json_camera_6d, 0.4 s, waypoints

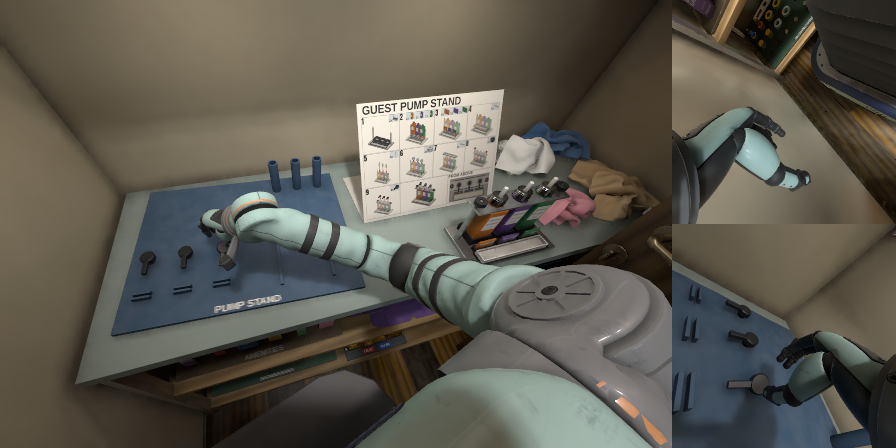R -259 31 599, -24 50 83, -82 -57 10, 36, tips 13 16 104, 20 64 105, 6 65 105. L -314 741 492, 1 95 32, 43 29 -85, 39, tips 13 -4 104, 12 -75 105, 6 -36 62. Base. Head -31 46. Camera 1390, 5 -63 -77
{"right": {"position": [-0.259, 0.031, 0.599], "rotation": [-0.521, 0.658, -0.543, -0.818, -0.566, 0.099], "gripper": 0.036, "thumb": [0.013, 0.016, 0.104], "index": [0.020, 0.064, 0.105], "middle": [0.006, 0.065, 0.105]}, "left": {"position": [-0.314, 0.741, 0.492], "rotation": [0.901, -0.146, 0.408, 0.433, 0.286, -0.855], "gripper": 0.039, "thumb": [0.013, -0.004, 0.104], "index": [0.012, -0.075, 0.105], "middle": [0.006, -0.036, 0.062]}, "base": [0.000, 0.000, 0.000], "head": [-0.548, 0.803]}

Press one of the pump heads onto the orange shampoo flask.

{"right": {"position": [-0.254, 0.042, 0.606], "rotation": [-0.568, 0.644, -0.512, -0.733, -0.679, -0.039], "gripper": 0.037, "thumb": [0.013, 0.014, 0.104], "index": [0.020, 0.065, 0.105], "middle": [0.006, 0.065, 0.105]}, "left": {"position": [-0.314, 0.740, 0.492], "rotation": [0.900, -0.148, 0.410, 0.436, 0.292, -0.851], "gripper": 0.038, "thumb": [0.013, -0.004, 0.104], "index": [0.012, -0.075, 0.105], "middle": [0.006, -0.036, 0.062]}, "base": [0.000, 0.000, 0.001], "head": [-0.541, 0.803]}
